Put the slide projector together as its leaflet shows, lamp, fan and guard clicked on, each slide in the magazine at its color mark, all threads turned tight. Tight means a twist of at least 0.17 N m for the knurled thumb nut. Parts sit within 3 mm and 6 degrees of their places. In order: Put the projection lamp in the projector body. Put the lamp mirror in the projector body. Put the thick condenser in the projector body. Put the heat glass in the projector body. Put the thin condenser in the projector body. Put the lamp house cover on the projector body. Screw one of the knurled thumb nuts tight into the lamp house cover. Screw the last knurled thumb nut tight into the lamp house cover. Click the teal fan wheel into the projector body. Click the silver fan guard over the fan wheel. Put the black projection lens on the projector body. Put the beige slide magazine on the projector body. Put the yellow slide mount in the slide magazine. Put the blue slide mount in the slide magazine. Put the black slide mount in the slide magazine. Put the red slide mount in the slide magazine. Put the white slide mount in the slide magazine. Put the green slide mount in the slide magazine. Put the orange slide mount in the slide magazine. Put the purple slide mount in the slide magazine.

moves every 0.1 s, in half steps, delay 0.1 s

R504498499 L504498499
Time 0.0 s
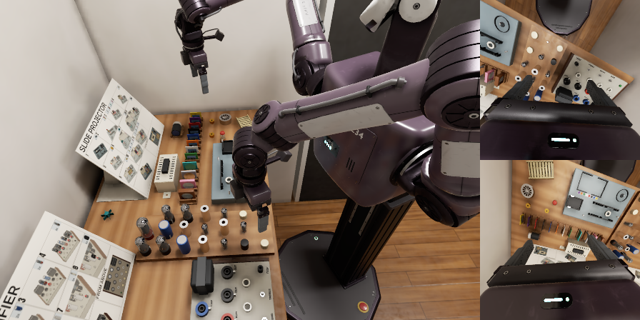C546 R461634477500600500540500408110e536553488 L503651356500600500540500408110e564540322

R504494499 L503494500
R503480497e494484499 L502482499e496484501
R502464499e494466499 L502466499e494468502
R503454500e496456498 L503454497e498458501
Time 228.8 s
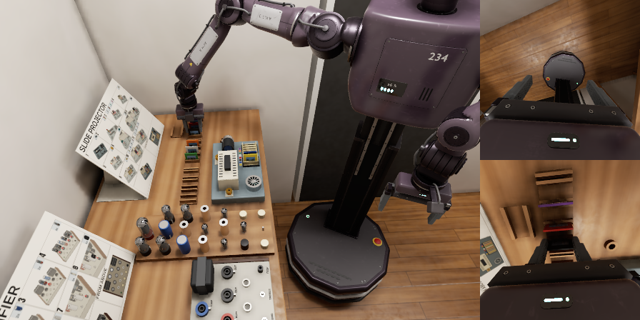C546 R442704496500600500600500504049e495576489 L605666361500600500407500537110e642532347

R503468500
R503442500
R504422499
R513422494
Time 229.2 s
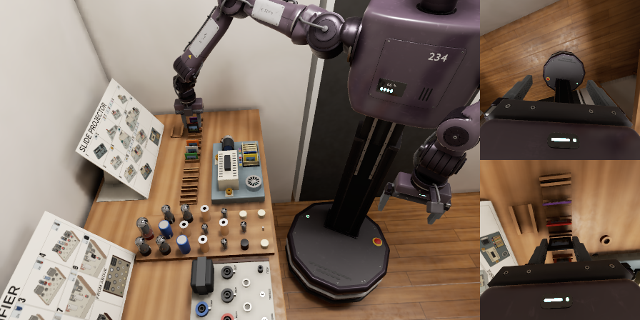C546 R442692496499600500600501504049e499568493 L605666361501600500407500537110e642532347

R527434483
R549454465
R571470451
R580482443e536470522
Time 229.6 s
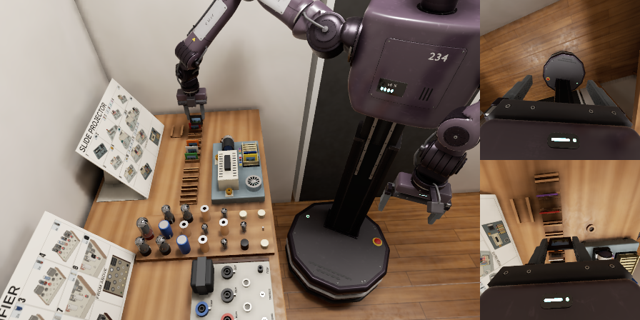C546 R455681487499600501600501504049e507558497 L605666361501600500407500537110e642532347

R583490441e531480519
R583494441e524484514
R583494443e520486512
R583494443
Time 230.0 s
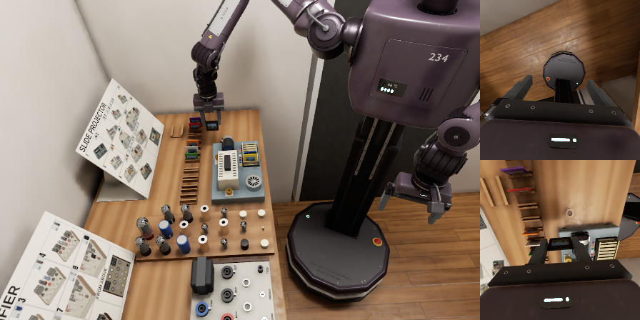C546 R470680475499600500600501504049e513553501 L605666361500600500407500537110e642532347

R583494441
R583494441
R584494442
R583498443
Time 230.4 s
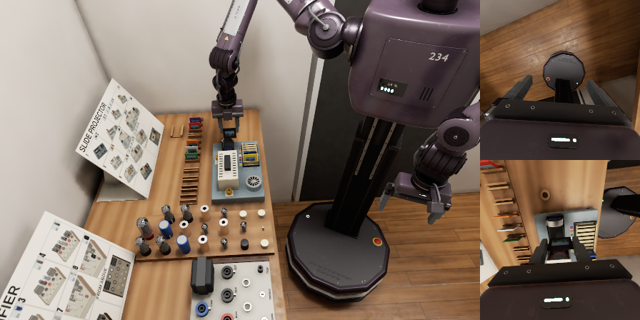C546 R488679462500600500600500504049e515551502 L605666361500600500407500536110e642532347

R580506443
R566524454
R547538469
R526540484e467536488
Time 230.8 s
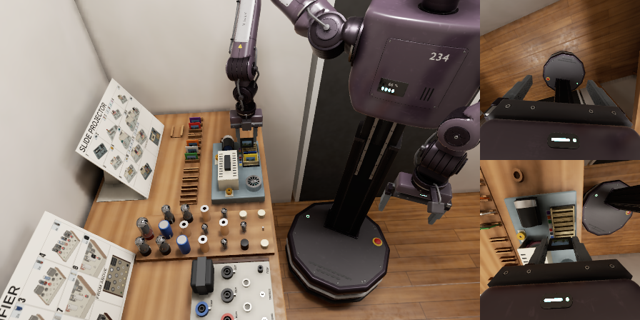C546 R503685451500600500600500504049e509557499 L605666361500600500407500537110e642532347

R507532497
R501516502
hold
hold
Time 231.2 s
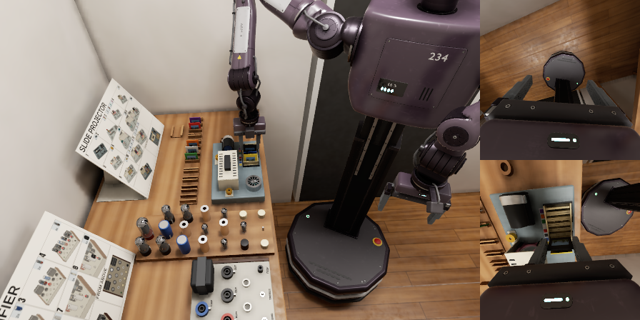C546 R503688451500600500600500504049e506560498 L605666361500600500407500537110e642532347

hold
R503498500
R503500500500498500500
R503502500
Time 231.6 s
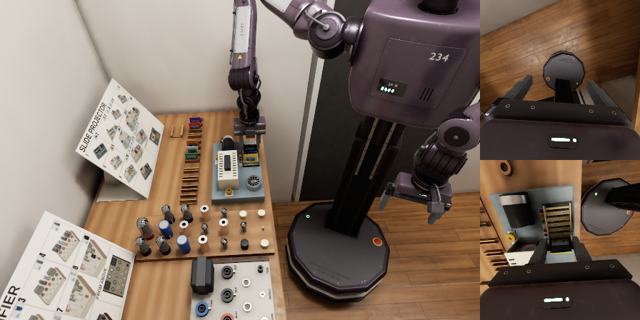C546 R503688451500600500600500505049e506560498 L605666361500600500407500537110e642532347

R503504500
R503508500
R501510502
R503508503
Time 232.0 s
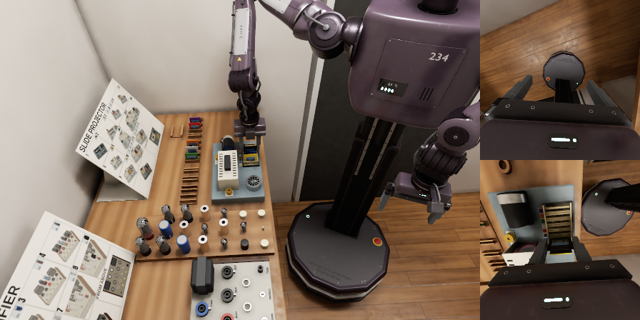C546 R503690451500600500600500505049e505561497 L605666361500600500407500537110e642532347

R504508502
R503510500
R503510500
R501508502
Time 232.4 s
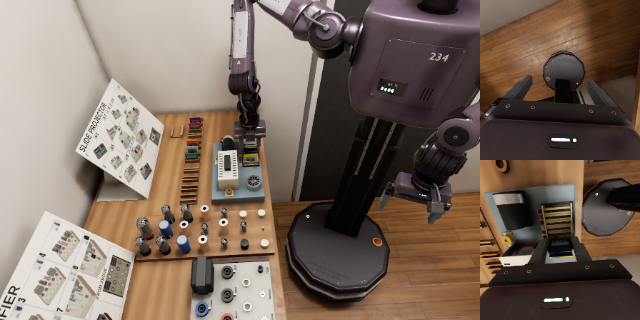C546 R503693451500600500600500505049e503563496 L605666361500600500407500537110e642532347

R503508500
R503510500
hold
R503498500
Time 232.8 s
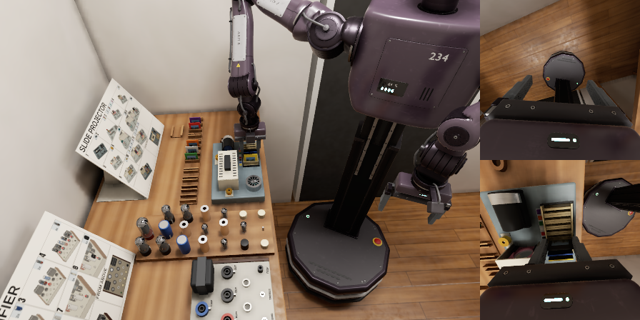C546 R503694451500600500600500505049e502564495 L605666361500600500407500537110e642532347

R501498502
hold
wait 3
R503498500500500500510
hold
